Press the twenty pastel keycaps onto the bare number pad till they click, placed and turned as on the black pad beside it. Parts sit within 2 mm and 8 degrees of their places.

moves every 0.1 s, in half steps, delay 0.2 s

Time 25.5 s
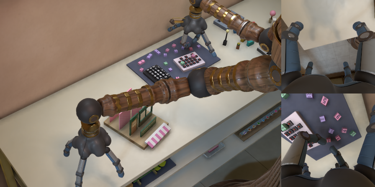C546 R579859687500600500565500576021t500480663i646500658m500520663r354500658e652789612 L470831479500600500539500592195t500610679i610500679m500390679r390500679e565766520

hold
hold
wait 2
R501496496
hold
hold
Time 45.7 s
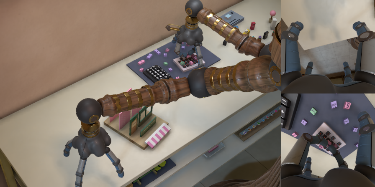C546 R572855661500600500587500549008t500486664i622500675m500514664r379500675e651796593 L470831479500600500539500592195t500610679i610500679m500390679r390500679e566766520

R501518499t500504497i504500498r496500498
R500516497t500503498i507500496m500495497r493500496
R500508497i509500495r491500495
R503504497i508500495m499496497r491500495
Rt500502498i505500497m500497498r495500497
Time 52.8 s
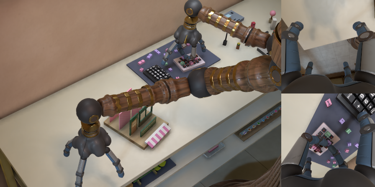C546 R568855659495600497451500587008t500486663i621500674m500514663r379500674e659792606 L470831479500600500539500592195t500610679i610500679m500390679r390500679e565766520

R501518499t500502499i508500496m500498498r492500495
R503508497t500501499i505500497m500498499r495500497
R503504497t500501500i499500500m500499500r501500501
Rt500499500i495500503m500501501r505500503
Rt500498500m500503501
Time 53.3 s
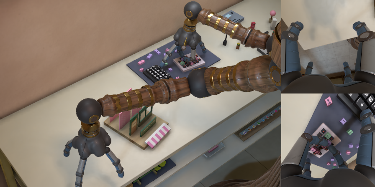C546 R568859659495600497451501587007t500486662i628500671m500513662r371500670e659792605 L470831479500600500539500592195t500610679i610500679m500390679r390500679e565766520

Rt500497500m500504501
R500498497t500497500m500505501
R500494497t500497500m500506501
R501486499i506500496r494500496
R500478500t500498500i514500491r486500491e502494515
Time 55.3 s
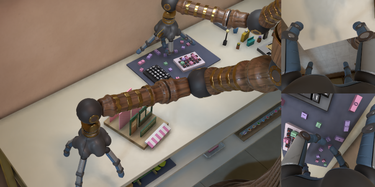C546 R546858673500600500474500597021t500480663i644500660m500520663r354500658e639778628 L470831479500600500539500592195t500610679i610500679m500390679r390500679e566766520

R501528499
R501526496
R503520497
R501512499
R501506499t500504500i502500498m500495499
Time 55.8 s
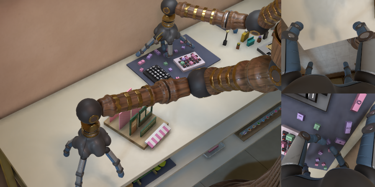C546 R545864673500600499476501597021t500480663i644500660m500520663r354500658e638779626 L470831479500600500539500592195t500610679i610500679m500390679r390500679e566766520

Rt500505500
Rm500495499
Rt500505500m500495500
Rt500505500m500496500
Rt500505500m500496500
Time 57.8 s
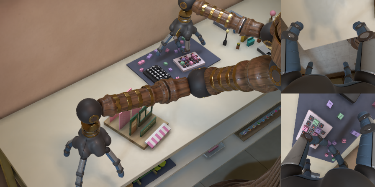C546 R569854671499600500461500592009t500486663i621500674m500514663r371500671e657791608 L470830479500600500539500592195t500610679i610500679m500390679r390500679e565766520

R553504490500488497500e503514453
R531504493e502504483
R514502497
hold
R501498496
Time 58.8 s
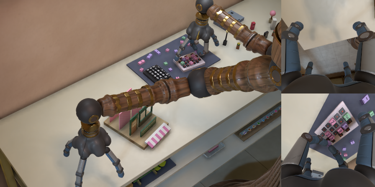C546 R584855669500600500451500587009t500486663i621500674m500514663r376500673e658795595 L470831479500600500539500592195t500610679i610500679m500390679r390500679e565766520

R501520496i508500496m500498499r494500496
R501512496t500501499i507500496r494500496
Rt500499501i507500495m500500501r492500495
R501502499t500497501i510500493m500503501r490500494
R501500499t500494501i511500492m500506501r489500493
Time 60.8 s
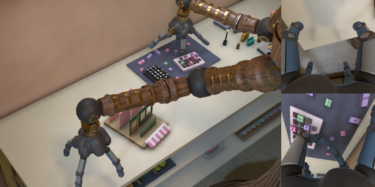C546 R561858680501600500493500600021t500479663i645500658m500520663r356500660e647783623 L470831479500600500539500592195t500610679i610500679m500390679r390500679e565766520

R501498499501500501500
R501498499
hold
R500504497
R501518499
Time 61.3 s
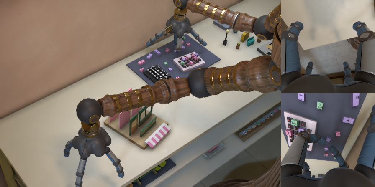C546 R560858681500600500495500600021t500479663i645500658m500520663r356500660e647782623 L470831479500600500539500592195t500610679i610500679m500390679r390500679e565766520

R501528499
R501528499
R503520497
R503512497
R500506497t500504500m500495500r498500498
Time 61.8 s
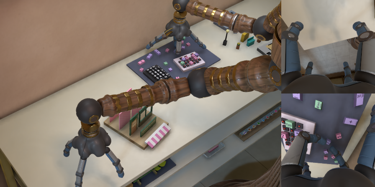C546 R560864681500600500495500600021t500479663i645500658m500520663r356500660e646783622 L470831479500600500539500592195t500610679i610500679m500390679r390500679e565766520

R500500497t500505500
Rm500495500
Rt500505500m500495500r497500497
Rt500505500m500495500
Rt500505500m500495500
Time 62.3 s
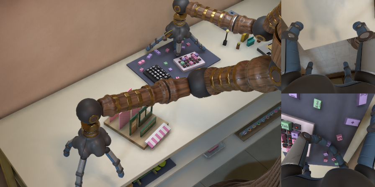C546 R560866681500600500495500600012t500484663i645500658m500516663r357500661e646783622 L470831479500600500539500592195t500610679i610500679m500390679r390500679e565766520

R500498497500502500500t500501499i500500501m500497498r497500497
Rt500502496i495500504m500494494r501500500
R503496497i492500506r504500503
R503484497t500505497i492500506m500493495r505500504
R500466497i492500506m500494497r503500503
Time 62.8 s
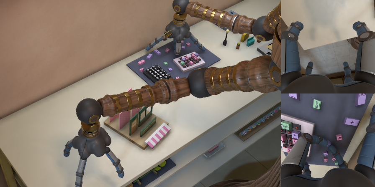C546 R560866681500600500496500600009t500485663i643500660m500514663r361500663e646783622 L470831479500600500539500592195t500610679i610500679m500390679r390500679e565766520

R501450496i493500505r502500501e505492515
R503448494500494500500i492500505m500493496
R505462491500484500500i492500505r503500502
R508482483500466500500i493500504r506500504
R510494471500440500500
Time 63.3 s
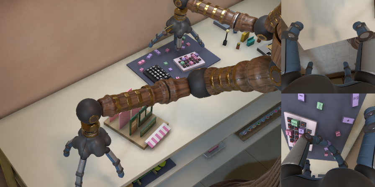C546 R560855681500600500492500600008t500486664i631500668m500514664r367500668e648783623 L470831479500600500539500592195t500610679i610500679m500390679r390500679e565767520

R514496461499420499500i495500503r504500502e526496505
R517496458499414499500e530494509
R517496461500414500500i496500503r502500501e531494510
R517498458500414500500i497500502r504500502e531492510
R517498458499414499500e532488516
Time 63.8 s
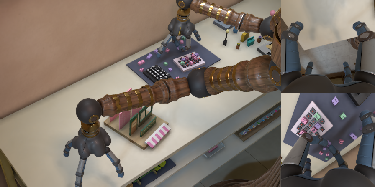C546 R563854672500600500433500574008t500486664i624500672m500514664r374500672e657783623 L470831479500600500539500592195t500610679i610500679m500390679r390500679e565767520

R514498458499414499500e529484522
R516498460499414499500r503500501e531480526
R516500460499414499500e529476530
R514502461499420499500e527474530
R512504467497432500500
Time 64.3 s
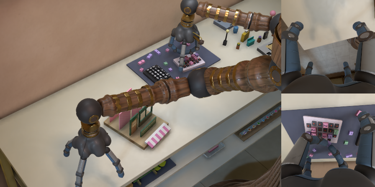C546 R567854661500600501400500499008t500486664i622500674m500514664r378500674e667779628 L470831479500600500539500592195t500610679i610500679m500390679r390500679e565767520

R510502474497448500500
R507500484500470500500
R504498493500488500500
R501498496
hold
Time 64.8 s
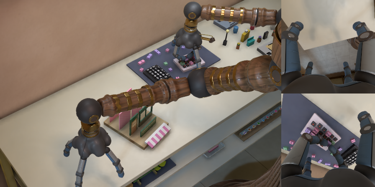C546 R570855655500600501413500451008t500486664i622500674m500514664r379500674e672775632 L470831479500600500539500592195t500610679i610500679m500390679r390500679e565766520

R501498499500500500500
hold
hold
R501508496t500504497r499500500
R501516496i502500499m500494496r497500499
R501514496t500503498i505500497m500495497r494500497
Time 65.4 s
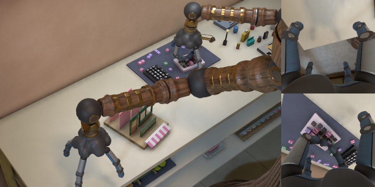C546 R570856655500600500413500451008t500486664i622500674m500514664r379500674e672775632 L470831479500600500539500592195t500610679i610500679m500390679r390500679e565766520

R500510497i508500496r492500496
Ri509500495m500496497r491500495
R503500497t500502498i505500497m500497498r495500497
Rt500501499i498500501m500499499r503500501
Rt500499500i494500503m500501500r506500503
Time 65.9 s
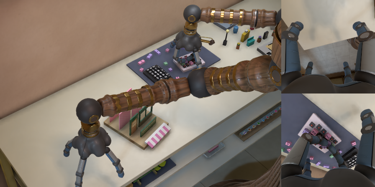C546 R570859654500600500413500451008t500486664i630500670m500514664r370500670e671775631 L470831479500600500539500592195t500610679i610500679m500390679r390500679e565766520

Rm500502500
Rt500497500m500503500
Rt500497500m500504501
Rt500496500m500506501
Rt500497500
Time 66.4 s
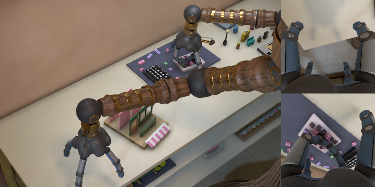C546 R570859654500600500413500451012t500484664i625500672m500516663r375500672e671775631 L470831479500600500539500592195t500610679i610500679m500390679r390500679e565766520

Rm500505501
hold
hold
hold
R500498497
R500496497
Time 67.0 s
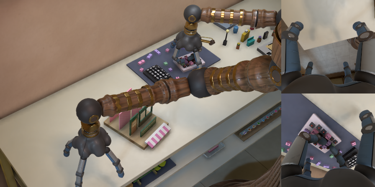C546 R570859654500600500413500451021t500480664i625500672m500521664r375500672e671775631 L470831479500600500539500592195t500610679i610500679m500390679r390500679e565766520

R501494499
R501486499i503500498m500499500r497500498
R499480499t500499500i511500493m500499499r488500493
R484482499500510500500i516500490r486500491
R463488498500520500500t500499499i515500490r486500490
R434496501500536500500i510500492
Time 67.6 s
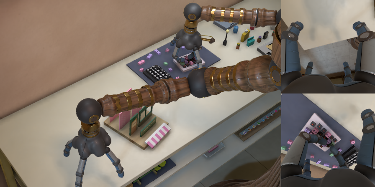C546 R569856655500600500411500453021t500480664i634500667m500521664r364500666e670775632 L470831479500600500539500592195t500610679i610500679m500390679r390500679e565766520

R411500505500548500500i506500495r491500492
R400502505501554501500e399492515
R400502505503556500500r495500496e397482519
R401500506501556501500r495500496e396482509
R401502506503554503500r497500497e395480501
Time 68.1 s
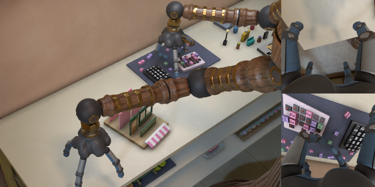C546 R545856656501600499400501496022t500479663i646500658m500521663r357500660e646775634 L470831479500600500539500592195t500610679i610500679m500390679r390500679e565767520

R400502508503554503500e392474498
R407502506503550503500e397472497
R417502504503544503500r497500497
R443500502503532503500
R470498500503516503500r496500496
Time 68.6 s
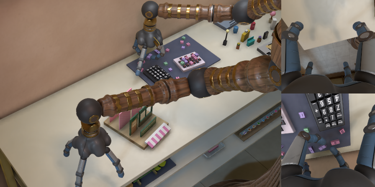C546 R519858658501600499410501544022t500479663i646500658m500521663r357500660e618768632 L470831479500600500539500592195t500610679i610500679m500390679r390500679e566767520

R492496500502506504500
R500496500500502503500
Rr497500497
hold
Rr497500497
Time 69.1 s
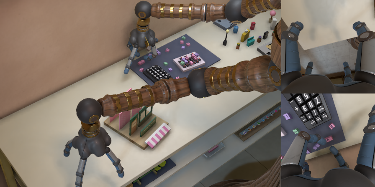C546 R515858658500600500414500551022t500479663i646500658m500521663r357500660e615767632 L470830479500600500539500592195t500610679i610500679m500390679r390500679e566767520

R500510497
R500524497
R503528497r497500497
R504526498
R501518499
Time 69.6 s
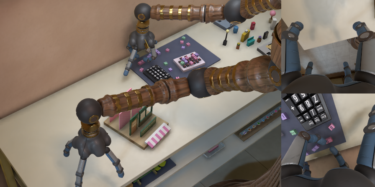C546 R515863658500600500414500551022t500479663i646500658m500521663r358500661e613767630 L470831479500600500539500592195t500610679i610500679m500390679r390500679e566767520

R500508497t500502500m500498499r495500496
Rt500505500m500494499
R503498497
Rt500505500m500495500
Rt500505500m500495500
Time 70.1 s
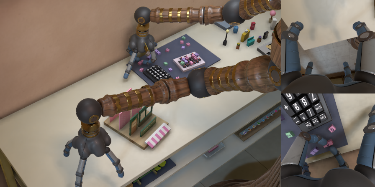C546 R515866658500600500414500551014t500483663i646500658m500517663r355500658e612768629 L470831479500600500539500592195t500610679i610500679m500390679r390500679e566767520

Rt500505500m500495500
Rt500501499m500498499
Rt500502497i498500502m500495496r503500503
Rt500503496i493500506m500494494r507500506
R501488499t500505497i491500508m499494496r507500506
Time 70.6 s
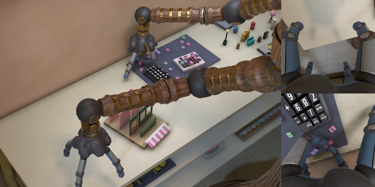C546 R515866658500600500414500551010t500485663i646500658m501515664r354500658e612768629 L470831479500600500539500592195t500610679i610500679m500390679r390500679e566767520

R501474499i491500507r508500506
R503458497i493500505r508500506
R504444496i495500503r508500506e505488515
R515454498500494500500r508500505e515492516
R535472500500486500500m500494496r507500504
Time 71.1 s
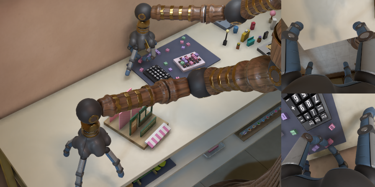C546 R515858658500600500414500551008t500487663i630500671m500514663r366500667e615767632 L470831479500600500539500592195t500610679i610500679m500390679r390500679e566766520

R574490500499470499500e562538487
R610496502500454500500i505500497r506500503e588568453
R627498501500448500500r506500503e592582422
R632498502501448499500e577576405
R627500501501450496500e559566396
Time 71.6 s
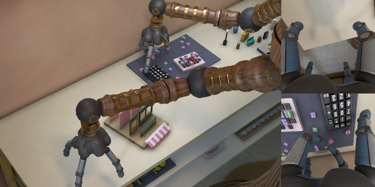C546 R537854660498600500402499521008t500487663i629500671m500514663r376500673e636781623 L470830479500600500539500592195t500610679i610500679m500390679r390500679e566766520

R622500501501450496500e539554394
R619504502501452496500e528542397
R618506503501454496500e524532410
R610506502501456496500e521522424
R600506501500460497500
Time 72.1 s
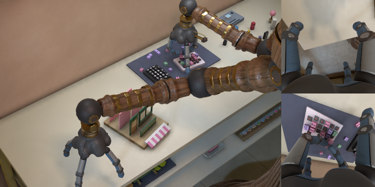C546 R570854661499600500404499474008t500487663i631500670m500514663r378500674e650796593 L470831479500600500539500592195t500610679i610500679m500390679r390500679e565766520

R579506500500468497500
R548504498501480496500
R521502498
R507500498500498497500
hold
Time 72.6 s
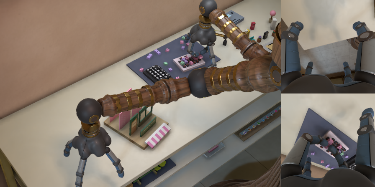C546 R588855662500600500413500451008t500487663i631500670m500514663r378500674e651799580 L470831479500600500539500592195t500610679i610500679m500390679r390500679e565766520

R503498497
hold
hold
R500508497
R500516497t500502498i502500498m499495496r499500500
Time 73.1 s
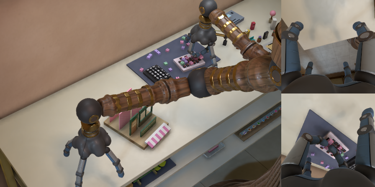C546 R588855662500600500413500451008t500487663i631500670m500514663r378500674e651799580 L470831479500600500539500592195t500610679i610500679m500390679r390500679e566766520

R500516497i504500497m499495497r497500498
R500510497t500501499i505500496m499496498r494500497
R501504499i508500494r492500495
Ri506500496m500498498r494500497
Rt500501500i501500499m501502501r501500501
